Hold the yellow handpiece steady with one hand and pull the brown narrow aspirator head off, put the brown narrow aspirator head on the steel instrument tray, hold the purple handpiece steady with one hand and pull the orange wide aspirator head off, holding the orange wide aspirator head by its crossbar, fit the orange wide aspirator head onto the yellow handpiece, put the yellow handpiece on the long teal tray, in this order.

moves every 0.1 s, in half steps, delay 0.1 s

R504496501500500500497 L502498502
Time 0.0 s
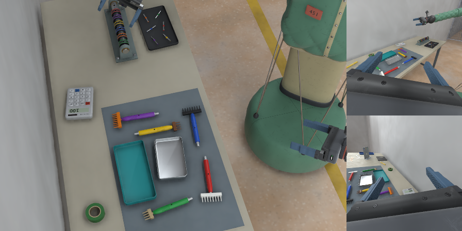C556 R439806562465507406413461529110e499786733 L581814447413514548549528582110e704895469

R504498500500504500500 L497500504500498500500
R502500498502508498494 L489506509500496498493
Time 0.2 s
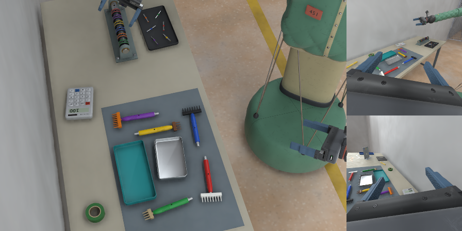C556 R439806562465507407413461530107e499786733 L581814447413514548549528582110e704895469

R501504494501516496500 L476514515499492494500
R501508490501522494500e491428459 L464522521499490492500
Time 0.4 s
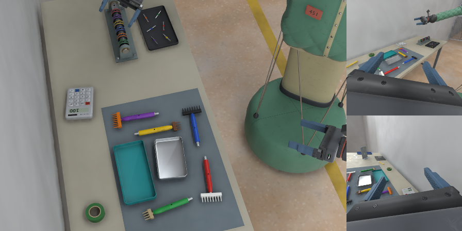C556 R439806562462508408413462533101e500782732 L579815448412515546548527583103e704895469

R503512488503528492492e486426449 L453526526499486490494
R502516486505534489500e477440442 L443532531501484490500
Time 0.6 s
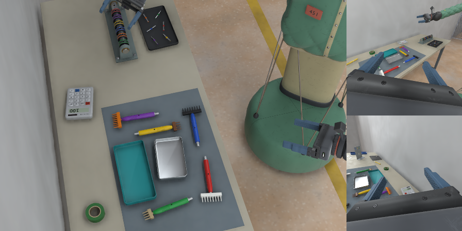C556 R439808561454510412416464540093e500775728 L574818450411518542546526585097e703895469

R502516486504538487492e470446435 L438534534501482488494
R502520484504538487500e465452428 L436536536500482486500
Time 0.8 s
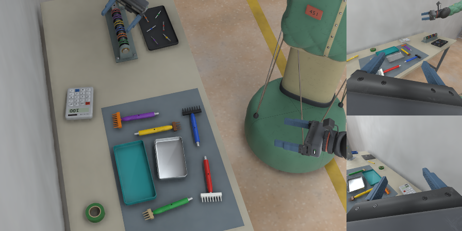C556 R439810559444513418420467550085e499768723 L568821454410521537541524588091e702895469

R504520481504538487493e458460423 L436534536500482486495
R506522479502536486500e452476419 L436536536501482488500
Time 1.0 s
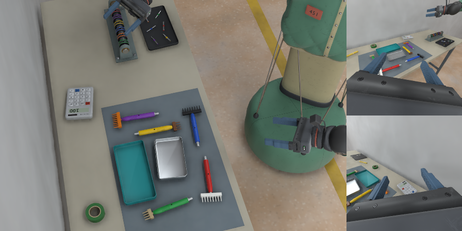C556 R438812557434517427426470560078e496762717 L561825457409526531537522590086e700895469

R506522479502536486492e446490418 L436534536501482488494
R507522477502536484500e437510417 L436532536501482488500
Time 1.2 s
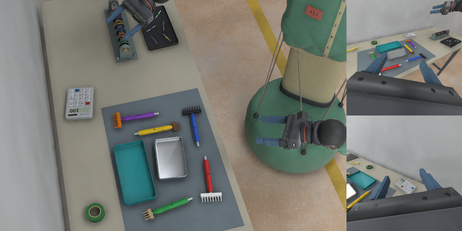C556 R439815555426522436433473569070e492759710 L554829461408530525532520593080e698895468

R511524474502536484492 L436532538500482486494
R512528470502536482500e417564417 L434534538502482486500
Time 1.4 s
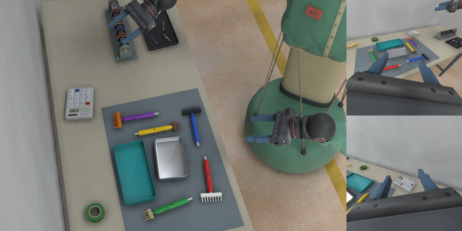C556 R439818552420527446441476577062e487758702 L547833464408534520527518595074e694895468

R512530470502534482492e408606425 L440532536503482488494
R509526475500526484500e422606437 L451526528503486490500
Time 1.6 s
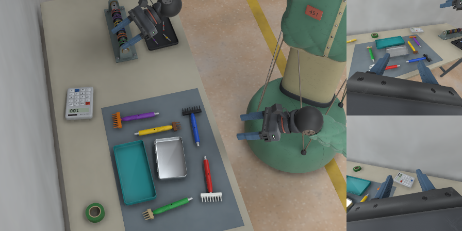C556 R440821549416533457450479584054e480763694 L540837468409539514522516596068e689894468

R508520481500522486500e452544433 L461520525501488492500
R512514480501518488493e483466424 L468516522501490494494
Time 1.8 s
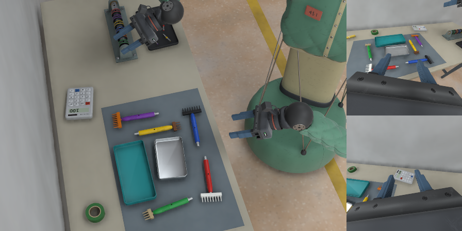C556 R441825546414538465456482588054e472774689 L534840471410542510518514597068e684894469

R517520472500518486500e500418403 L468520522503490494500
R519528461502518482500e512396384 L459524525503488492500
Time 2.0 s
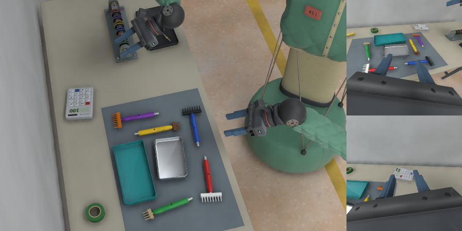C556 R441826544414542471462483591047e470772682 L531842473410544507514514598062e680895469

R520540451501520476492e514400371 L447530531503486490495
R521550441503518471500e506434370 L440534534504486487500
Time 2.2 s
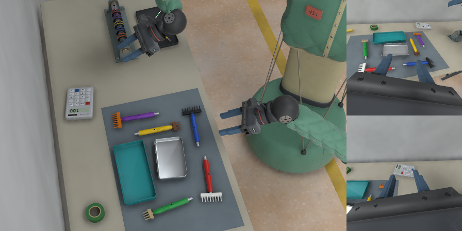C556 R443830539415548478467485593039e471761672 L526845476412547504510512599057e676895470

R526558430502516466497 L436538538504484487497
R531566422503512461500 L432540541504482487500
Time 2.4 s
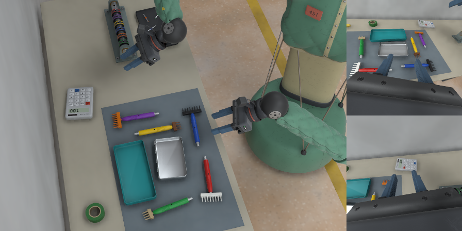C556 R445836533420557484472488595036e472753659 L519849479414551500506509599054e669895472

R532568419503506461500 L435540542504482487500e423508532
R536570417505502461500 L436540540506484487500e424510536
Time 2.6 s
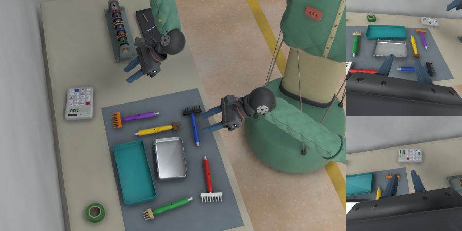C556 R448844524428568488475490596036e471752647 L511854483417555495500508600054e662895474

R536570417503500461500 L438542540507484489500
R536574413503500459500 L436546540507484489500
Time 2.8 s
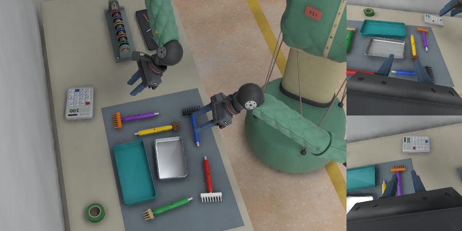C556 R452852515438578490474492596036e471752637 L505859487420559492495505600054e654896477

R534576415503502459500 L436548540507484489500
R533576421501506462500 L440546538507484489500
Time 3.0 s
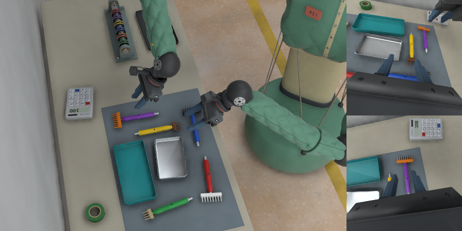C556 R455860506450586492474494596036e470754627 L498864491423562489489503599054e647897481

R528566434498508468500 L450540532505486489500
R520548451497506476500 L463530525503490492500
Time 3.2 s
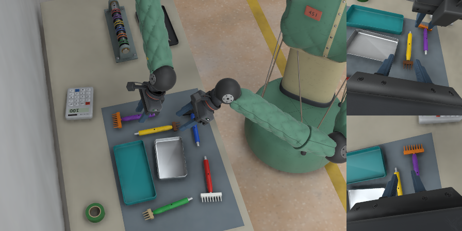C556 R458868498461592494476497597036e469758616 L491869495426566487483501599054e640897485

R514528468498504484500 L476518519503492496500
R508510487 L491506509
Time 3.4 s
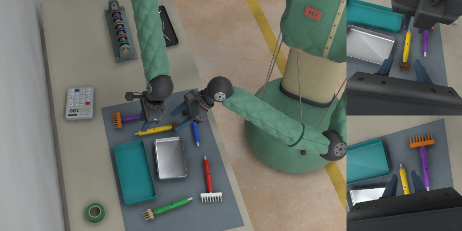C556 R460873494468595494478499598036e468761610 L487873497428568485480501598054e636897487

L500498504
hold
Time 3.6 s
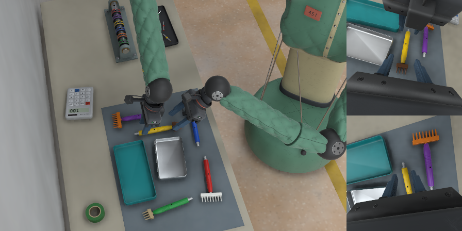C556 R460874492470595494479500598036e468763609 L487873498429568485479500598054e634897488

hold
hold
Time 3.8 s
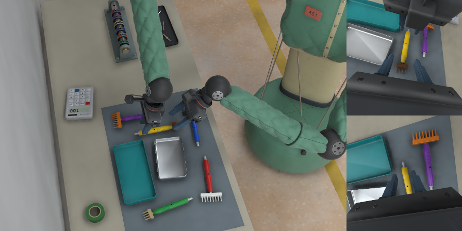C556 R461874493470595494479500598036e468763609 L487873498428568485479500598054e634897488

hold
R502494502
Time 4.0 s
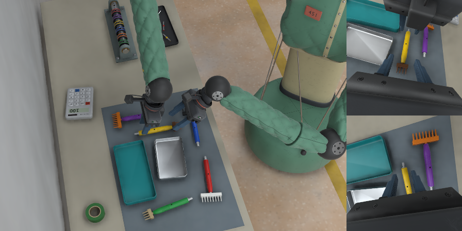C556 R460874493470595494479500598036e468763609 L487873498428568485479500598054e634897488

L504494501
hold
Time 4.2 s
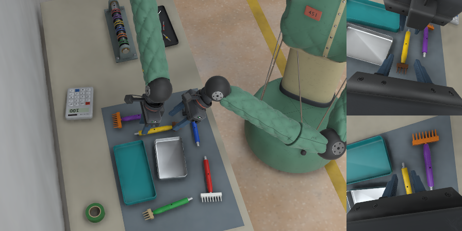C556 R460874493470595494479500598036e468763609 L487873498428568485479500598054e634897488

hold
L502496500
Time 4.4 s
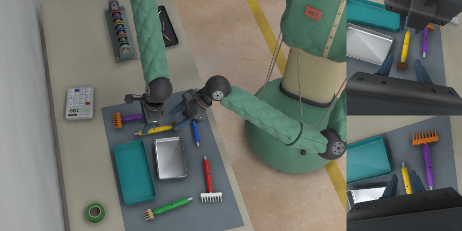C556 R460874493470595494479500598036e468763609 L487873498428568485479500598054e634897488

hold
R502500502 L502500502
R502506502500502500500 L502506502
R502516502 L502516502
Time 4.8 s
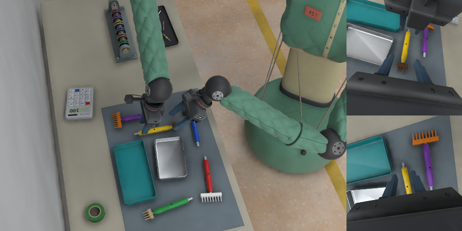C556 R460874493470595494479500598036e468763609 L487873498428568485479500598054e634897488

R502524500e492528481 L502526502
R500528500e491530479 L502530502
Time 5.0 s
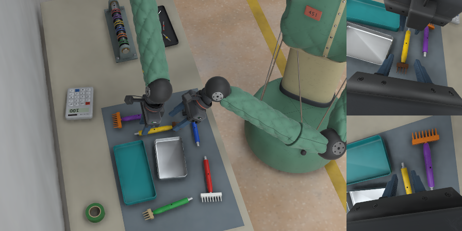C556 R460876493470595494480500598036e468764608 L487875498428568485479500598054e635898489

R500526502 L500528502
R502520502 L500520502
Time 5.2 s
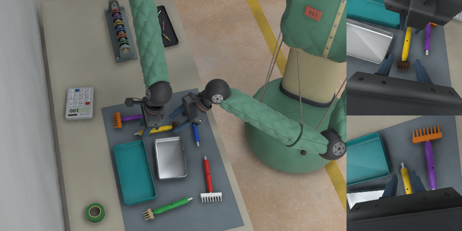C556 R460879493470595494480500598036e467766607 L487878498429568485479500598054e636900489

R504512501 L502512502
R504504501 L504504501
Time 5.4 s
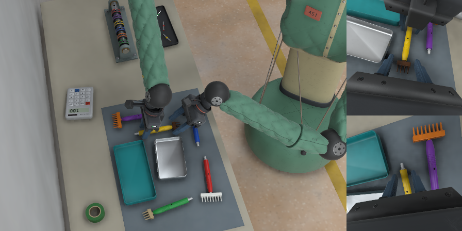C556 R460882493470595494480500598036e467767606 L486881498428568485479500598054e637901490

hold
hold
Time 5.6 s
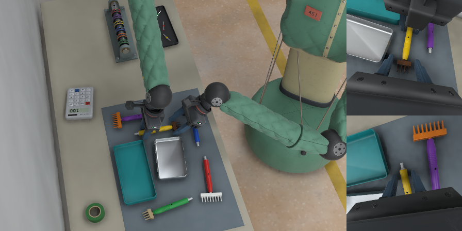C556 R460883493470595494480500598036e467767606 L487882498428568485479500598054e637901490

R502496502498500500464 L502496502500502500460
L502496502500502500460
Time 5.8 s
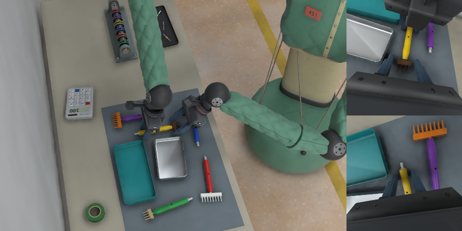C556 R460883493470595494480500598036e467767606 L487882498428568485479500598054e637901490

R502496502500500500500 L502496502500500500460
L502496502500500500460
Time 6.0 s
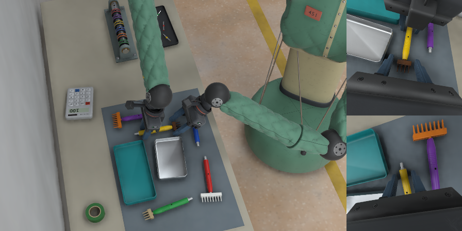C556 R460883493470595493480501598030e466767607 L487882498428568485480500598050e637901490

L502496502500500500464
hold
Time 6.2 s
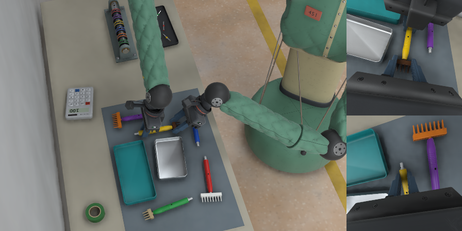C556 R460883493470595494480500598017e466767606 L487882498429568485480500598035e637901490

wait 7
R504496500
hold
hold
L502496504
L504496503
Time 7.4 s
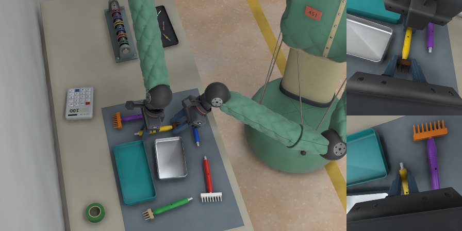C556 R460883493470595494479500598017e466767606 L487882498429568485479500598035e637901490

L506496503
L513496504
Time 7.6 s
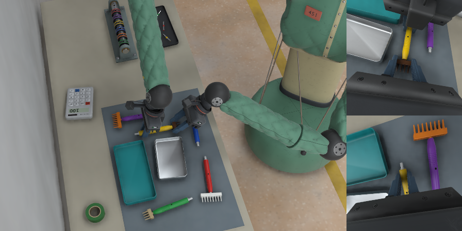C556 R460883493470595494479500598017e466767606 L487882498429568485479500598035e637901490

L521496506
L527496507500500500500
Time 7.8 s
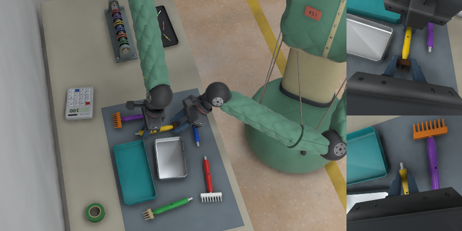C556 R461883493470595494479500598017e466767606 L488882498428568485479500598035e638902490

L531498508
L529498509
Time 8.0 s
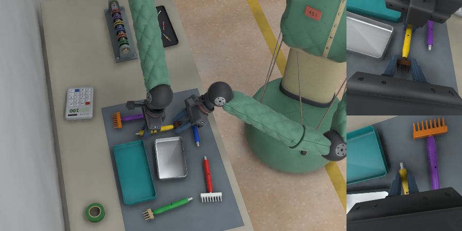C556 R461883493470595494479500598017e466767606 L490882499428568485479500598035e639902490

L521496504e507510505
R502496502
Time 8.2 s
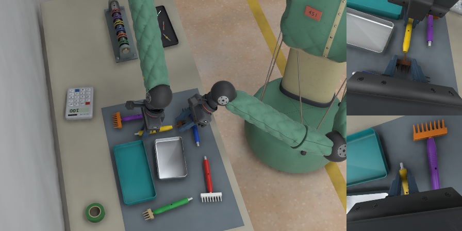C556 R460883493470595494480500598017e466767606 L492882500428568485479500598035e641903489

hold
hold
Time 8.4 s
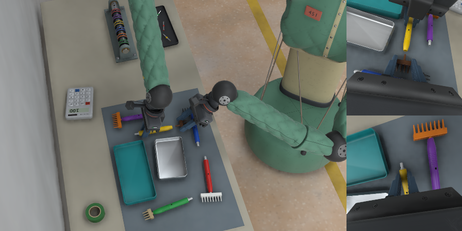C556 R460883493470595494480500598017e466767606 L493882500428568485479500598035e642904490

hold
R502496502500500500518
hold
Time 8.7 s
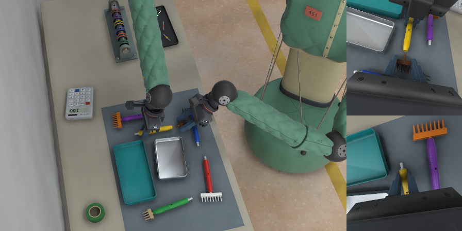C556 R460883493470595494480500598017e466767606 L493882500428568485479500598035e641904490

hold
hold
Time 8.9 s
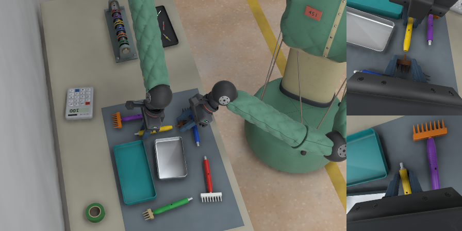C556 R460883493470595494480500598035e466767606 L493882500428568485479500598035e641904490

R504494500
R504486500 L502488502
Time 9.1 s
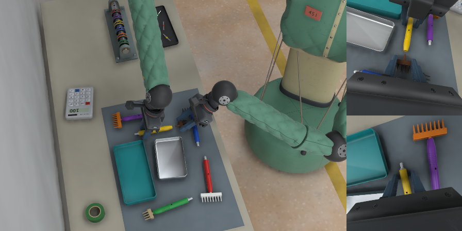C556 R460883493470595494480500598035e466767606 L493882500428568485479500598035e641904490

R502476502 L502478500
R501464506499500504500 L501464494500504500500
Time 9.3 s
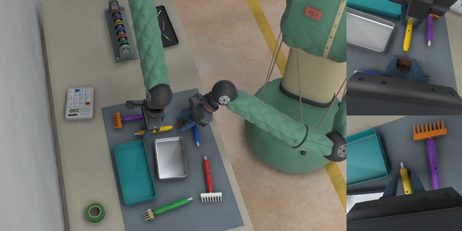C556 R460882492470595494480500598035e467767606 L493881500428568485479500598036e641904490

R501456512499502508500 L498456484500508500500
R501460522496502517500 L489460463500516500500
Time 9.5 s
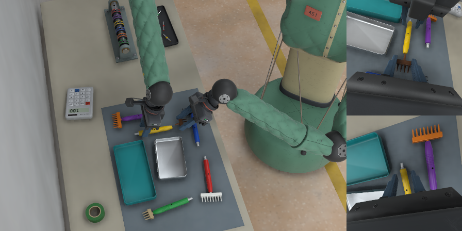C556 R460878493468595493480500598035e467766608 L493877499428568486481500598037e640902489

R498472534495502525500 L481472444500526500500
R494486547494502533500 L477484424500534500500
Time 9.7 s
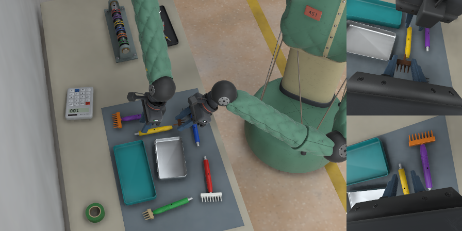C556 R460875496462592492481501598035e468763610 L491874494428568491488500599035e640899486

R494492551494502537500 L474490419500536502500
R494494551494502537500 L474492417500536502500e485460480
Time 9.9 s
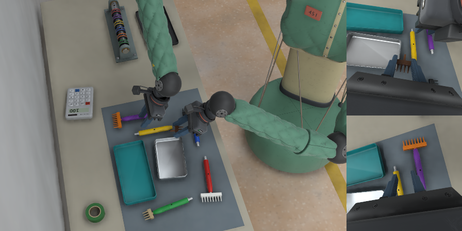C556 R459874501451587490481500598035e469759612 L488873486427569500500500600035e640894482

R496494549494502535500 L476492422500536502500e476460487
R497494539495502525500 L483494442500526500500
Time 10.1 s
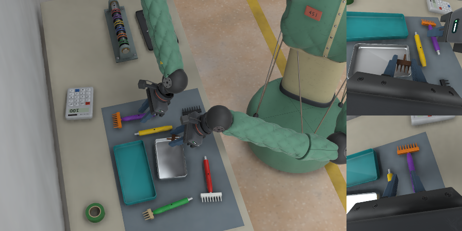C556 R458874506440579489482500598035e470757614 L485873477428568510514500599035e639889479

R499494526496500517500 L489494461500516500500
R501494512499500508500 L496496484500508500500
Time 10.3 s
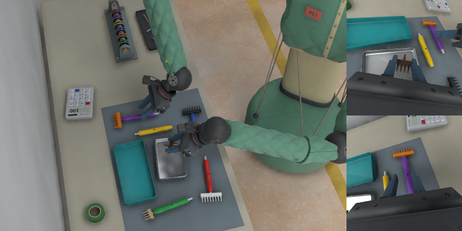C556 R458874509434574488482501598035e470756615 L483872472429568516522500597035e637885478

R503494506500500504500
hold
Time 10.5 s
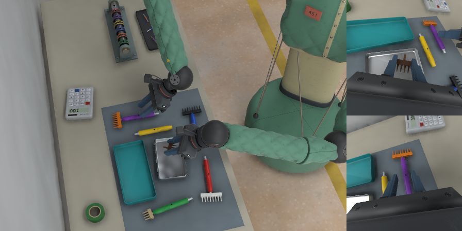C556 R458873510432572487482500598035e470756615 L482872470429568518525500597035e637884478

L504496501
R502498500
R502502502 L502502502
